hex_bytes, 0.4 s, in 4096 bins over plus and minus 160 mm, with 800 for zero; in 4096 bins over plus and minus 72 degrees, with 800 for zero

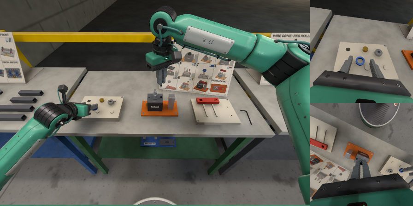R 27 318 432, 0 100 0, -83 0 -56, 8. L -326 476 442, 13 60 79, 99 0 -16, 54. Base. Head 0 46. Camera 1373, 0 72 69, 100 0 0

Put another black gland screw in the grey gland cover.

57D940AE17F87F9722FFF7FD7FA7FF800800800833800800800800800
